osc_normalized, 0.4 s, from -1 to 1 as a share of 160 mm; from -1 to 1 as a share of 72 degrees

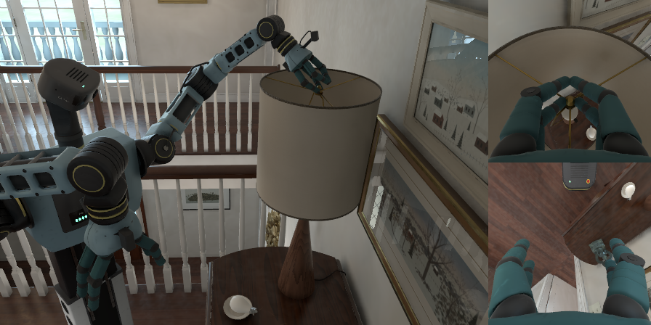R 491 -130 1474, 0 0 -100, 0 100 0, 112, tips 19 -66 131, 19 66 131, -19 66 131, -19 -66 131. L 410 603 1622, 74 21 -64, 27 -96 0, 0, tips 19 7 130, 19 -6 130, -19 -12 131, -19 15 131. Camera 951 -326 1973, -58 64 -51, 74 68 1

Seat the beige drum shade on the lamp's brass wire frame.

[0.000, -0.003, 0.000, 0.000, 0.000, 0.000, -1.00, 0.000, 0.000, 0.000, 0.000, 0.000, 0.000, 0.000, 0.000, 0.000, 0.000, 0.000, 0.000, 0.008, -0.002, -0.032, 0.000, 0.000, 0.000, 1.00, 0.000, 0.000, 0.000, 0.000, 0.000, 0.000, 0.000, 0.000, 0.000, 0.000, 0.000, 0.000]
